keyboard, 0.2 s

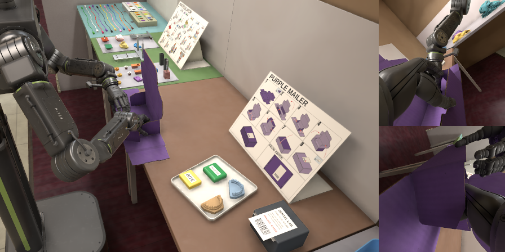R -132 791 1013, 53 82 22, -31 -6 95, 0, tips 13 32 104, 16 42 104, 4 43 105, -11 43 102, -24 44 92. L -244 727 1044, 20 90 -40, -53 44 72, 58, tips 13 -3 105, 17 -74 105, 3 -74 105, -10 -75 102, -23 -75 92. Base. Camera 807, 4 59 80, 100 -6 0

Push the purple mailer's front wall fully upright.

R> i1 e1 l4 thumb -2 0 0 index 0 -1 0 ring 0 1 1 little 0 -2 -1 L> x3
